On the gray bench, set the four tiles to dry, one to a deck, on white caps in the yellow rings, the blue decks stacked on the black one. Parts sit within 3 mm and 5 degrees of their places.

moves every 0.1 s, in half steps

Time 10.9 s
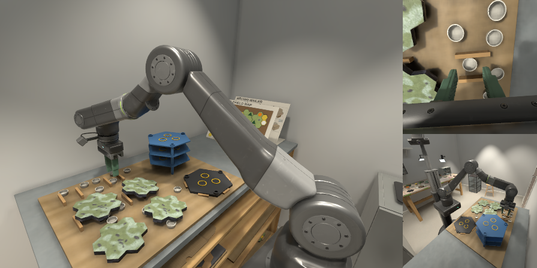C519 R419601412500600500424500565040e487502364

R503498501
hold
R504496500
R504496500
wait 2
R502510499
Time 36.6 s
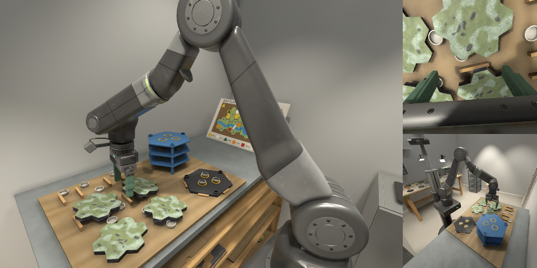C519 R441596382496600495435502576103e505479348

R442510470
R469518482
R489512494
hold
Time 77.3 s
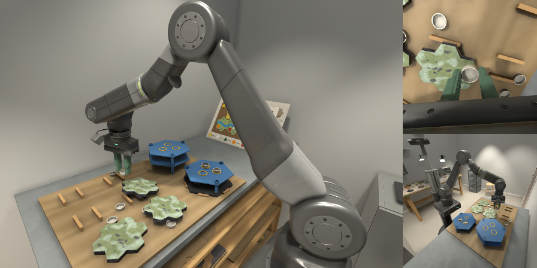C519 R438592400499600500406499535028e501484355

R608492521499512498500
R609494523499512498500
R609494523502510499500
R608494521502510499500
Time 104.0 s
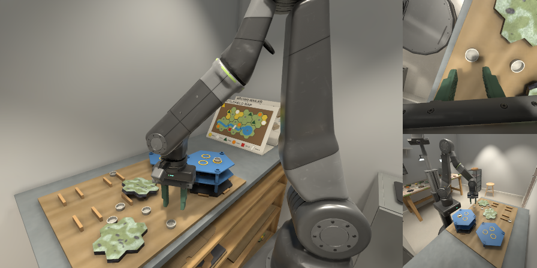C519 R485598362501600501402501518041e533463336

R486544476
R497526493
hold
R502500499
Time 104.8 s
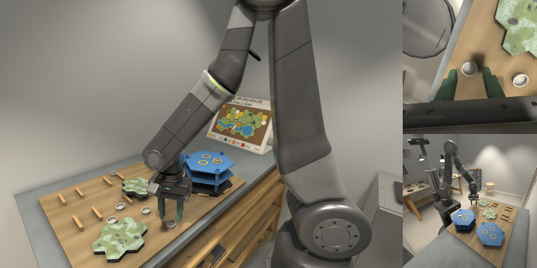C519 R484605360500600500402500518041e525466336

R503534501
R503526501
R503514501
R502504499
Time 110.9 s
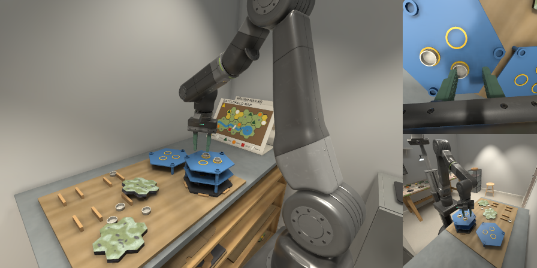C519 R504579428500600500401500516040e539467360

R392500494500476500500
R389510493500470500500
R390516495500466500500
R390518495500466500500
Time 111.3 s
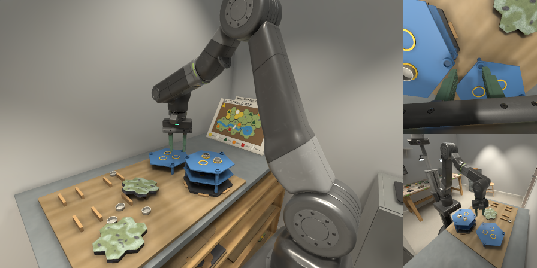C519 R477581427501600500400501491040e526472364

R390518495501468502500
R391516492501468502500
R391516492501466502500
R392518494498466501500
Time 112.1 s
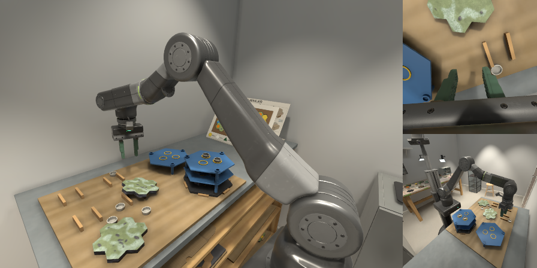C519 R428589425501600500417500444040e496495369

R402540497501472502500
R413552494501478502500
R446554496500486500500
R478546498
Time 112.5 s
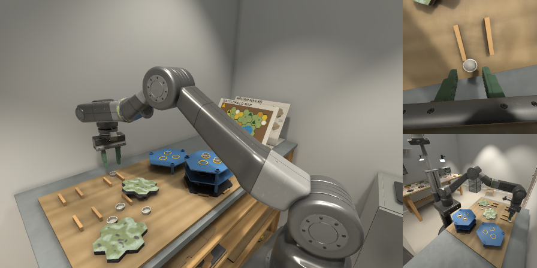C519 R413599425501600500425501433040e483512371

R498524501
R503506501
hold
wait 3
R504498500
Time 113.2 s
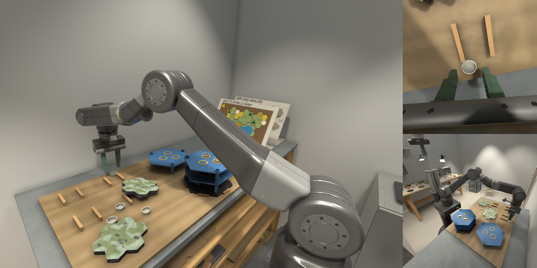C519 R412602425501600500426500433040e482514371

R505498502
hold
hold
hold
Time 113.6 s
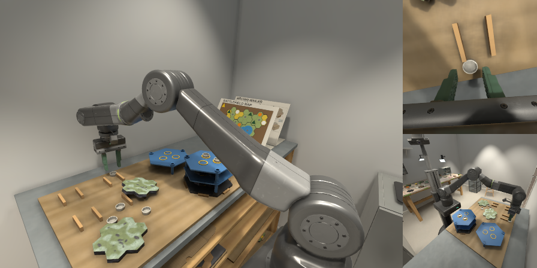C519 R413602425500600500426500433040e482514371

R504516498
R504534498
R502536499
R502524499
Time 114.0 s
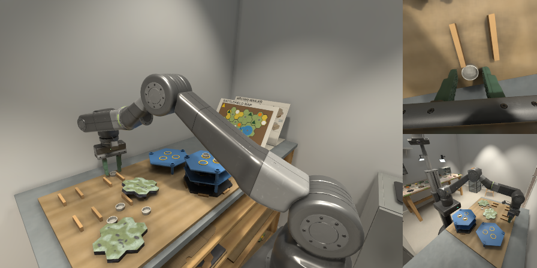C519 R413609425501600500426500433040e481516372

R504512498
hold
hold
R503498501499500503485
hold
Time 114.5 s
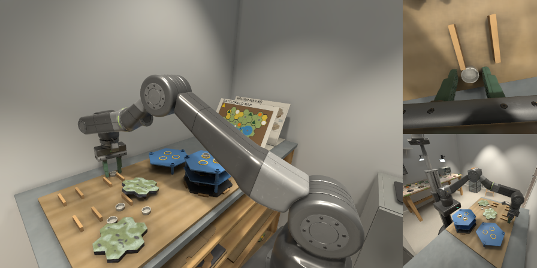C519 R413610425500600500426500433040e481517372

R503498501500500500500
hold
hold
hold
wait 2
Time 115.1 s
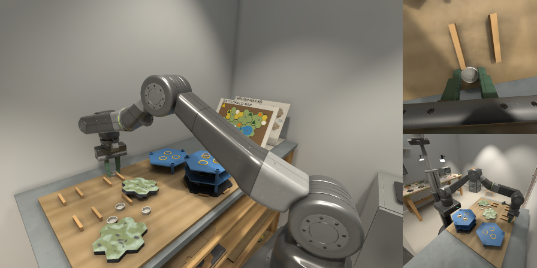C519 R413610425500600500426500433027e480517372

R502478499
R506458498
R531440496
R560434493
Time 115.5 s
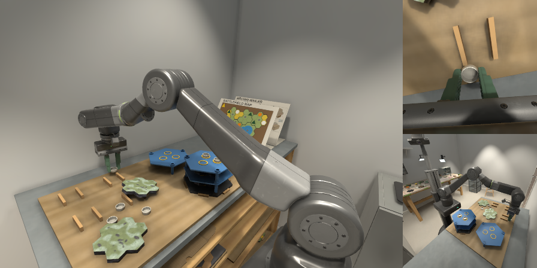C519 R415603425500600500426500433027e483511371

R583442492
R597460489
R603468488
R603470488
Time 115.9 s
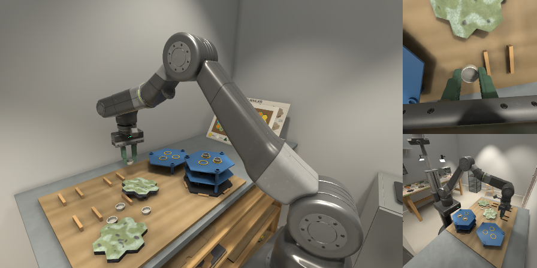C519 R435593423500600500426500433027e497493368

R603472488
R603472488
R603472488
R603472488
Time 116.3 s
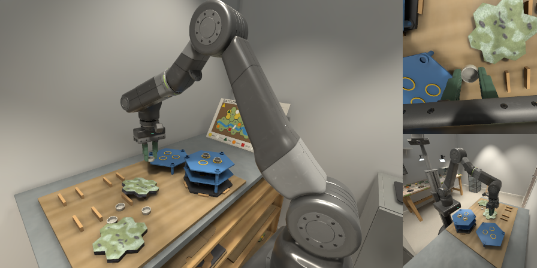C519 R457587420499600500426500433027e512479364

R603472488
R603472488
R601472489
R602472486
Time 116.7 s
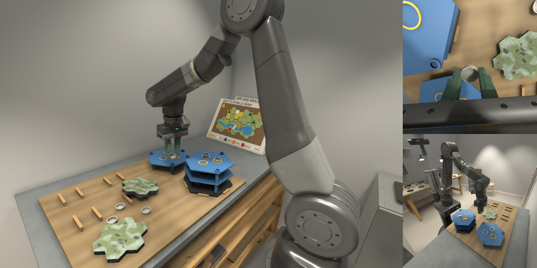C519 R479581417499600500426499433027e528470358

R602474486
R601478489
R593496490
R580516489
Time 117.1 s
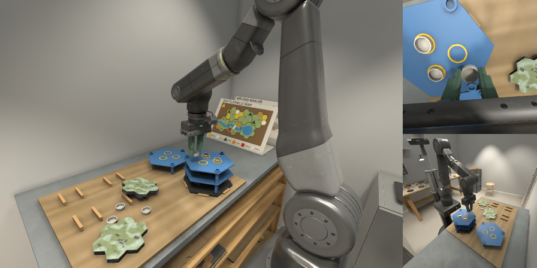C519 R501578415499600500426499433027e541464352

R547528494
R516528498
R500518500
hold
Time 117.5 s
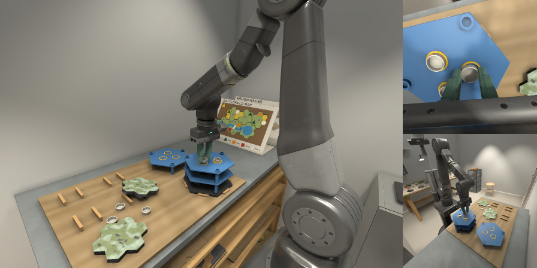C519 R507583414500600500426500433027e542464353

hold
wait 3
R499500498
R498500496
hold
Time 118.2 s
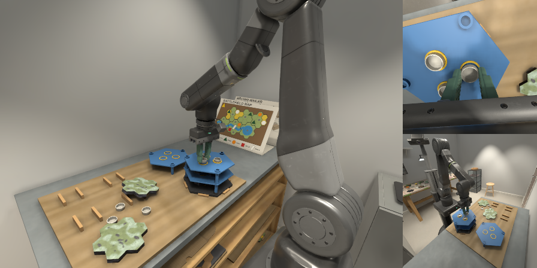C519 R506583414500600500426500433027e542464353

hold
hold
R500502500
R500504500
R502506499
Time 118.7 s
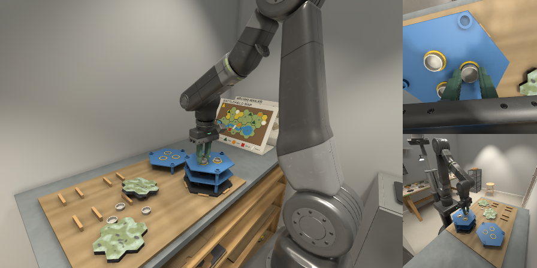C519 R506584414500600500426500433027e541464354

R502508499499500498513
hold
hold
R501500497
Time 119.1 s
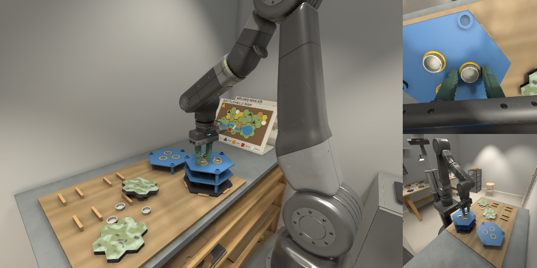C519 R506585414501600499426500433040e540465355

hold
hold
hold
R499480498501500502540
R498460494501500502540
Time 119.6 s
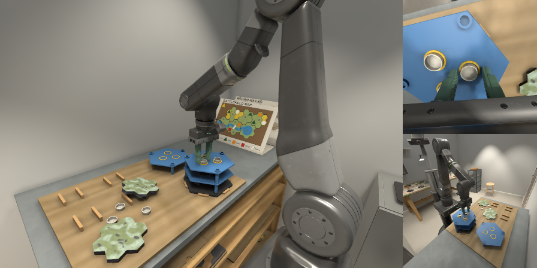C519 R506583414500600499426500433040e541464354

R483442479500500500540
R464438460500502500540
R446462442500504500540
R435494429498504501525
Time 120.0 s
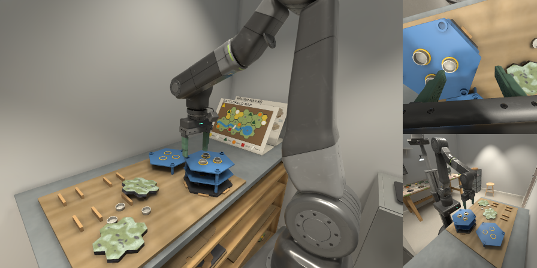C519 R497573404500600500424500435080e545462346

R429518427498504501500
R430528429
R432532428498504501500
R431534426498504501500
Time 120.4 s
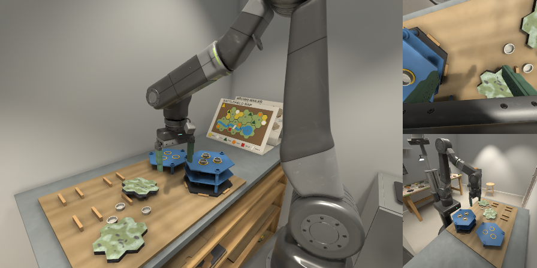C519 R481579389500600499422500437103e538463343

R431534426500504500500
R432532428501504502500
R430532429499504503500
R432532428498504501500
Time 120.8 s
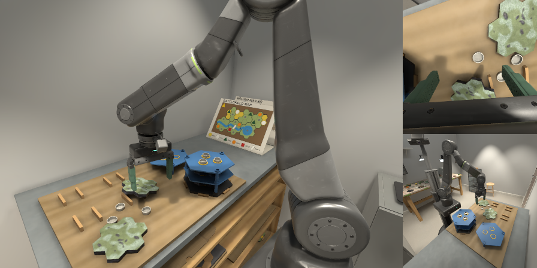C519 R466586373500600499421500439103e528466340

R432534428498504501500
R433534430499504503500
R437542435
R444548443498502501500
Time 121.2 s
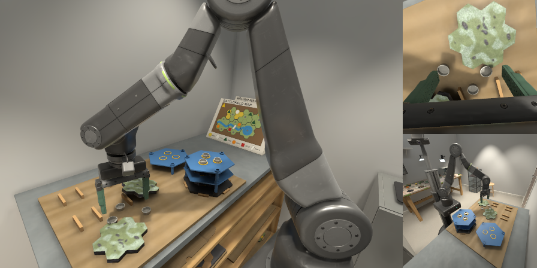C519 R451595358500600499419499441103e515471335

R465548462
R486540482
R498522494501500502500
hold
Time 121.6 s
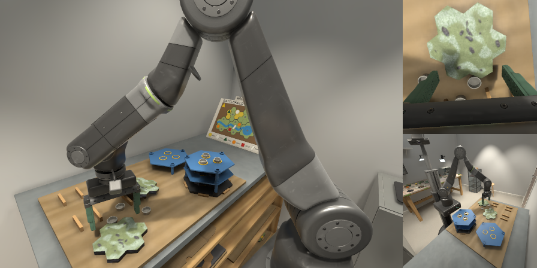C519 R447602354500600499419499441103e507476333

R503498501
hold
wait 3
R505498502
hold
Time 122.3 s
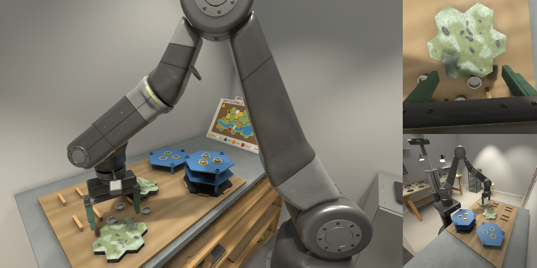C519 R447602355500600499419499441103e507476333

hold
hold
R503508501
R503520501
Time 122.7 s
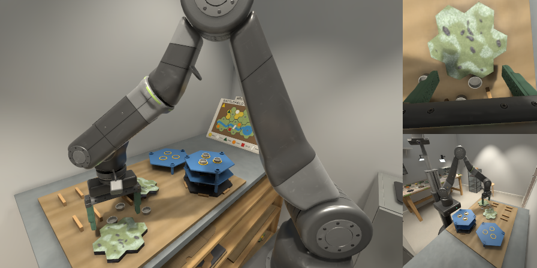C519 R447603355500600499419499441103e507476334

R503530501
R502534499
R502528499503500501500
R503518501
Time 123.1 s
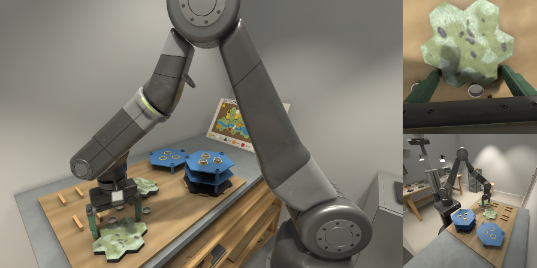C519 R447609355500600500419500441103e502479334

R503508501500500500500
hold
hold
R502498499500500500467
hold
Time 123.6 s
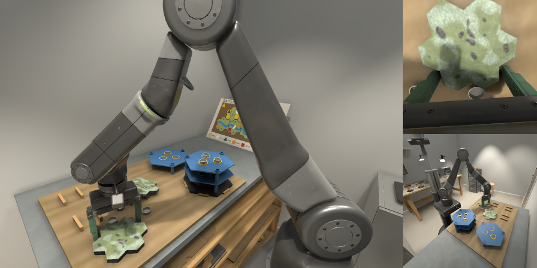C519 R447611355500600500419500441103e501480334

hold
hold
hold
hold
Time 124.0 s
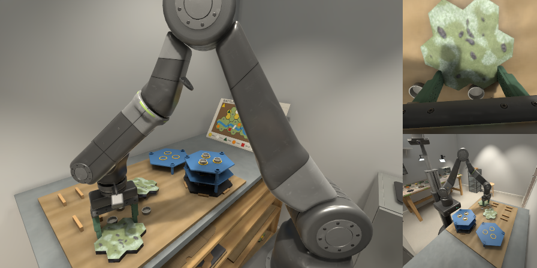C519 R447611355500600500419500441083e501480334

hold
hold
hold
hold
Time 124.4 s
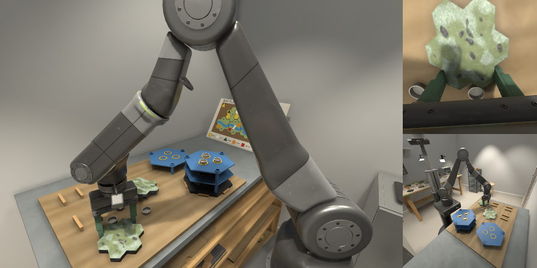C519 R447611355500600500419500441075e501480334

hold
R504484500
R504466500501500502496
R507440506
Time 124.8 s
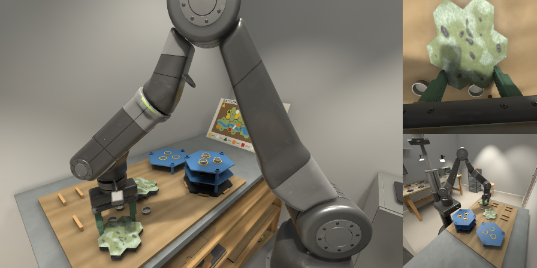C519 R447609355500600500419500441072e504478334

R512420513500498500500
R525412529499496498506
R538418545499494498500
R551436561500492500500
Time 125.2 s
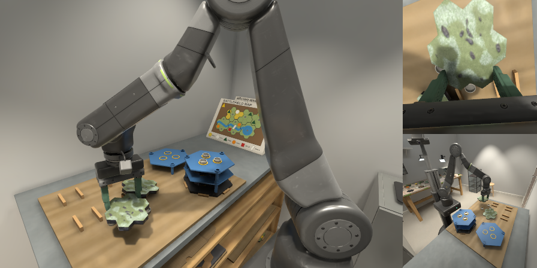C519 R452590361500600499421499439071e517470335

R560456573500492500506
R563472580500492500500
R566480583499492498500
R566486583501492497506
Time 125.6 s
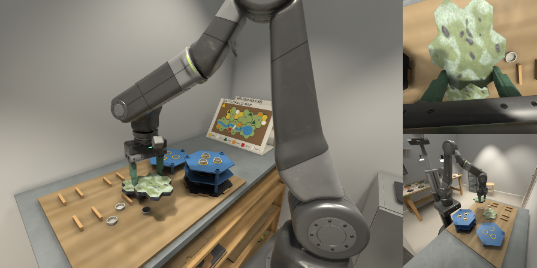C519 R466583378500600499425499434070e527466341

R566486583502492499500
R566486583502492499500
R566486583502492499506
R566486583502492499500
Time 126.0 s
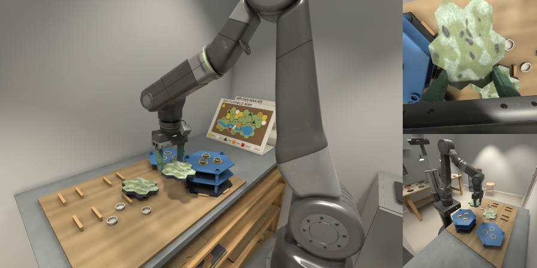C519 R480580396500600499429499430068e534465347

R566484583500494500500
R565486581500494500506
R564486582502492499500
R564490582501492497500
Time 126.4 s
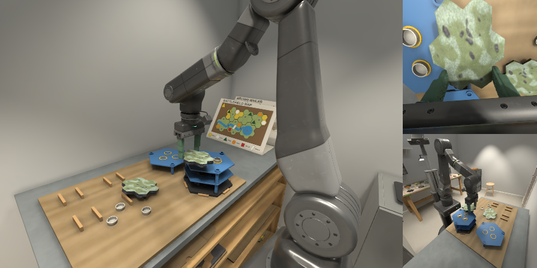C519 R494577414500600499433499426067e538465353

R562494578
R546506555502498499506
R525516531
R511514511
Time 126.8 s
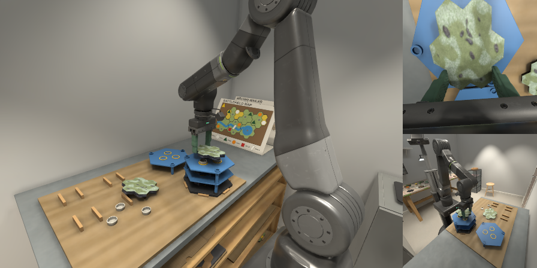C519 R504578426500600499435500424067e539466360

R503504501
hold
R499498498500500500506
R501500497
R501510497501500502500
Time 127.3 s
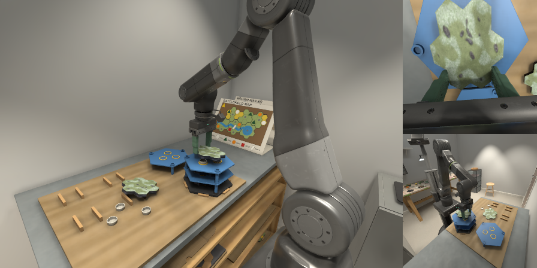C519 R505579427501600500435500424066e539467360

R499518498502500504500
R499516498502500504500
R499512498503500501535
hold
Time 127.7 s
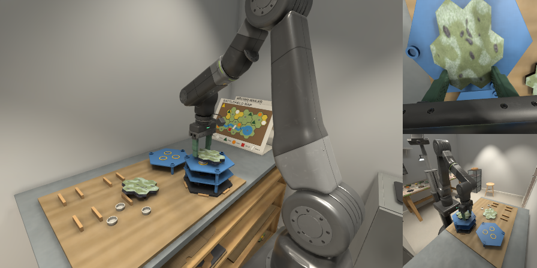C519 R504582427499600501435500424066e538467361

hold
R502500499
hold
hold
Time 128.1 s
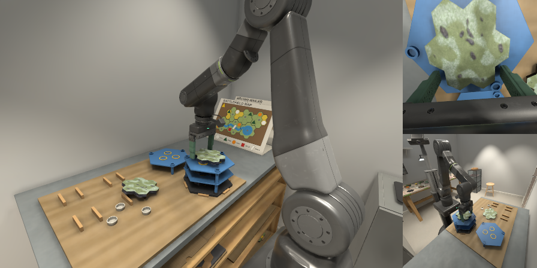C519 R504583427499600501435500424101e538467361

R501498497
hold
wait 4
R498500496
hold
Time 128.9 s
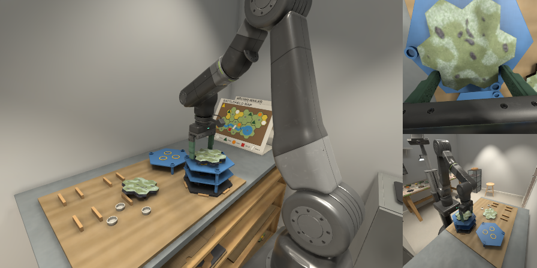C519 R504583427499600501435500424101e538467361

hold
hold
R502480499
R499462503500500500460
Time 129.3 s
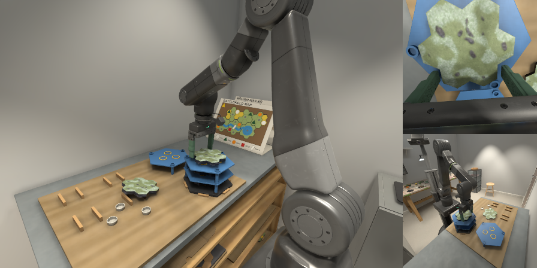C519 R504580427499600501435500424101e539467360

R488454524500500500460
R474458552498500501460
R462482572498500501460
R455508581500500500460
